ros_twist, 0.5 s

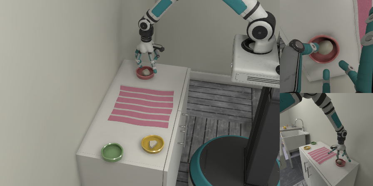R 622 -76 93, 0 1 -100, 94 33 0, 64, tips 0 -40 147, 113 -37 129, 23 33 147, -24 32 146, -113 -37 129. Camera 261 1506 1182, 19 -75 -63, -97 -24 -1

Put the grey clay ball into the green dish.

twist: {linear: {x: 0.000, y: -0.003, z: -0.018}, angular: {x: -0.01, y: 0.01, z: 0.01}}
gripper: {position: 0.054}
thumb: {thumb_x: 0.000, thumb_y: 0.012, thumb_z: 0.000}
index: {index_x: 0.000, index_y: 0.000, index_z: 0.000}
middle: {middle_x: -0.006, middle_y: -0.010, middle_z: 0.000}
ring: {ring_x: 0.006, ring_y: -0.006, ring_z: 0.002}
little: {little_x: 0.000, little_y: 0.000, little_z: 0.000}
